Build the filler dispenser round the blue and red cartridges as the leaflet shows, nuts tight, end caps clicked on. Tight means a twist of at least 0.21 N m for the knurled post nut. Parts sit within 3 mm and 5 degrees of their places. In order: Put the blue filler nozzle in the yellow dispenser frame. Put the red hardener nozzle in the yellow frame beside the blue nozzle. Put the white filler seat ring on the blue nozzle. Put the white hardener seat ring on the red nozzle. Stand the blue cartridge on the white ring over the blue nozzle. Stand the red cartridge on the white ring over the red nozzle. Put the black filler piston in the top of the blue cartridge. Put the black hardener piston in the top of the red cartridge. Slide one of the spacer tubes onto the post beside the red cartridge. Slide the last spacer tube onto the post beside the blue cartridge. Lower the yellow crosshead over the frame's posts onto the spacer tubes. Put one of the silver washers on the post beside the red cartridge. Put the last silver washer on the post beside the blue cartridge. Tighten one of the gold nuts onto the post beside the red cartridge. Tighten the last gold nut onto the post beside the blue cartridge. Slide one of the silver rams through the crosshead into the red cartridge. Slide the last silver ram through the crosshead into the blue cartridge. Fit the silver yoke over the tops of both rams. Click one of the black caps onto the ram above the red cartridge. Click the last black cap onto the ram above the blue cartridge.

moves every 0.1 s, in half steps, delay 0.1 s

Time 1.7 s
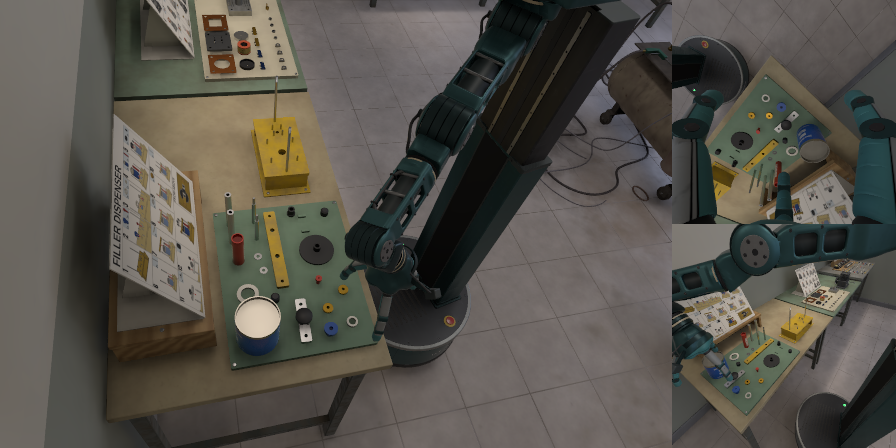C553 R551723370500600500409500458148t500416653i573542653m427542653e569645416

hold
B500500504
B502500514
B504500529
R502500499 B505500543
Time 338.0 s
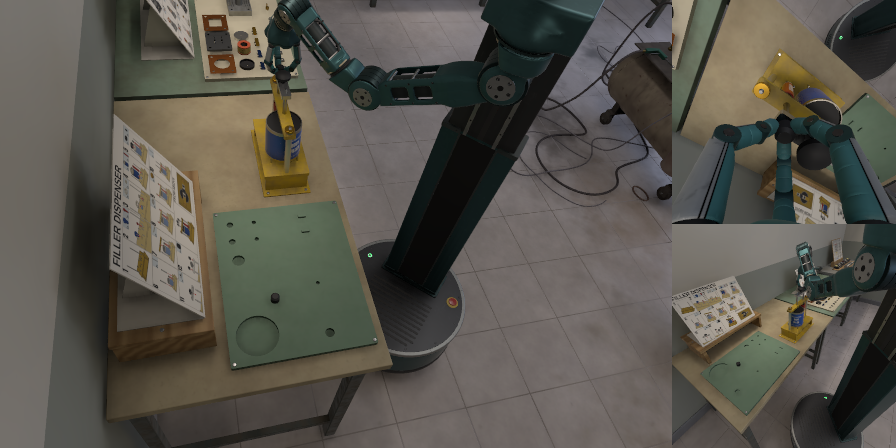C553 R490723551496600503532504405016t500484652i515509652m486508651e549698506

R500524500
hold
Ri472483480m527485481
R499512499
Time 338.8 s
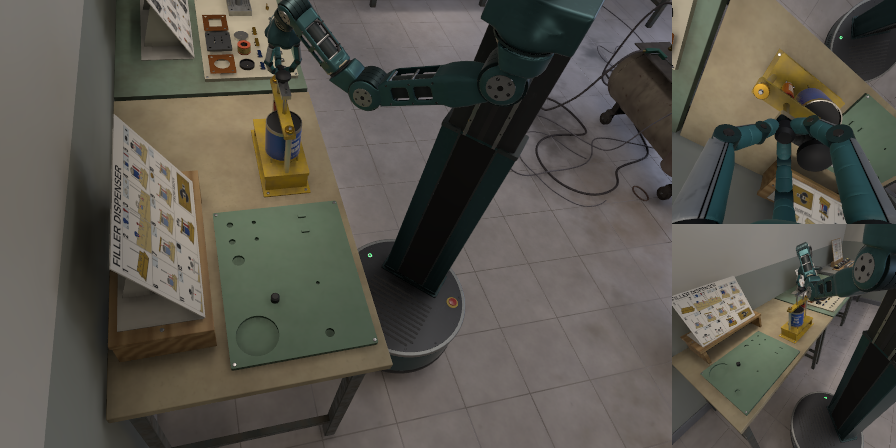C553 R490723551497600503532503405016t500484652i515509651m486508651e549699506

hold
hold
hold
hold
R500504500499500499500
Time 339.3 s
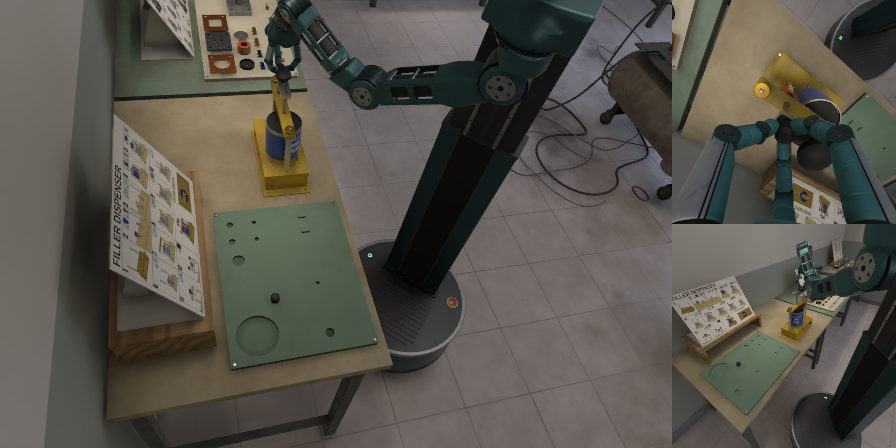C553 R490722550497600503532504405016t500484652i515509651m486508651e549698506

R501506501
R501506501499500499500
hold
R501502499
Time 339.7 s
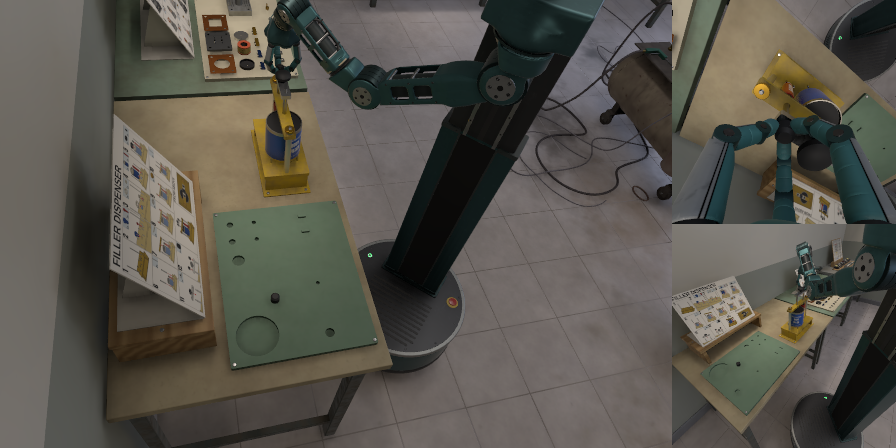C553 R490723551497600502532503405016t500484652i515509651m486508651e549698506

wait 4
R500500500t500512494i484491491m515492491
Rt500499500i499500500m501500500
Ri501500500m499500500
Rt500499500i501501500m499500500
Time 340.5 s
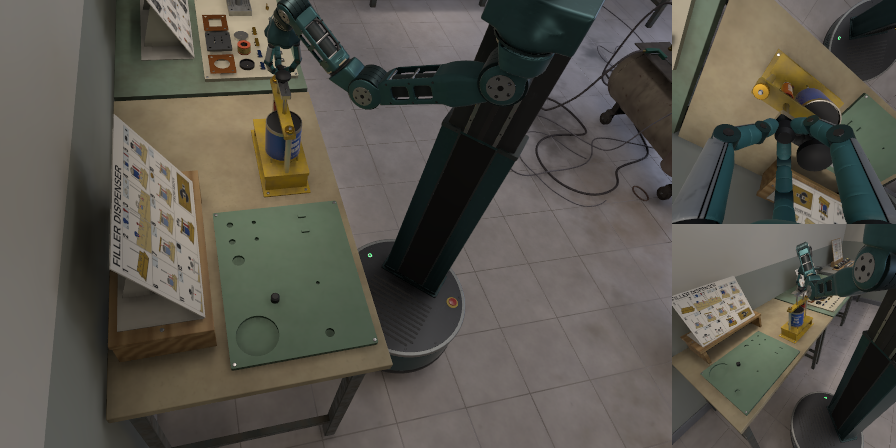C553 R490723551498600502532503405018t500483652i516509652m485508651e549698506

Rt500499500i501501500m499501500
Rt500498500i502501500m498501500
Rt500494500i505503500m495503500
Rt500494500i506504500
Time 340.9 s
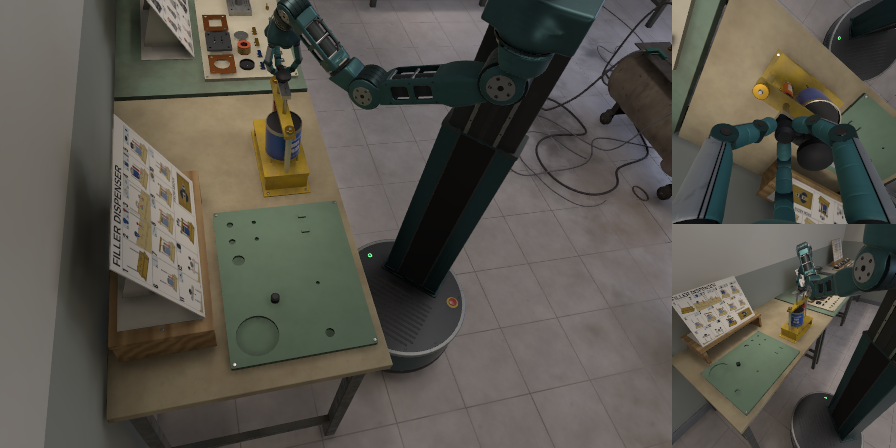C553 R490723551498600502532503405022t500481652i518510652m483510652e549698506

Ri506504500
Ri503502500
R501486499i500500501
R500466497
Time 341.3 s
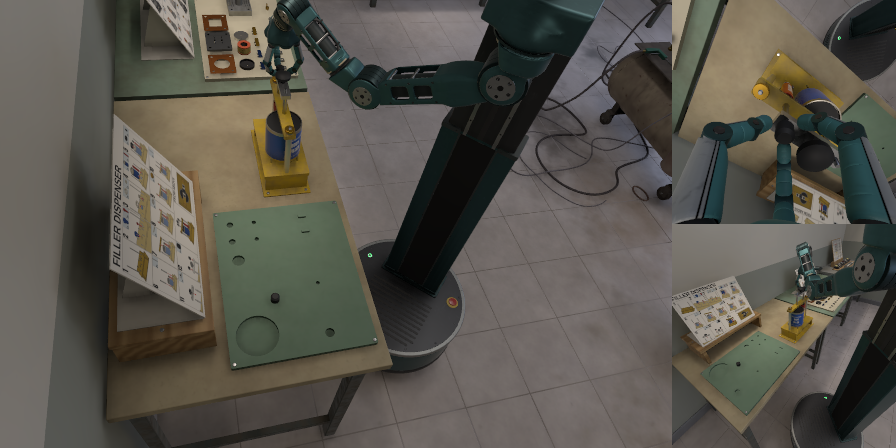C553 R490723551498600502532503405034t500475652i524514652m479512652e549698506

R500448483500496500500i498499500
R502442459500492500500m499500501
R504454429500484500500
R506476403499478499500
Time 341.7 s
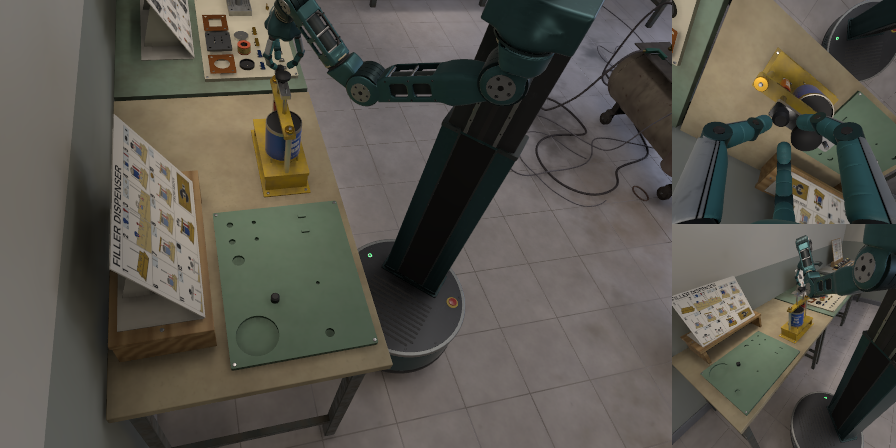C553 R491714547497600502535503406034t500475652i522513652m479512652e547695506

R506502388499474499500
R506520386499470499500
R506538388499470499500
R506550394499470499500
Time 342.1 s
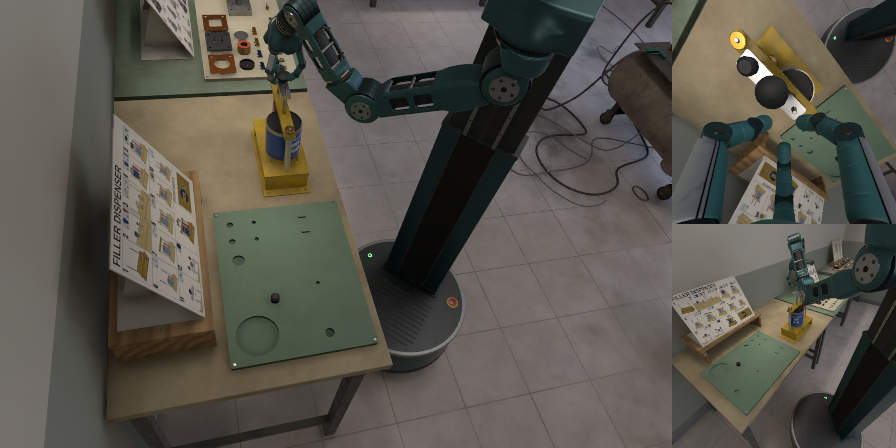C553 R492713526497600501551503414034t500475652i522513652m478513653e547702495

R506558397499470499500
R507560398499470499500
R506560397499470499500
R506560397499472499500
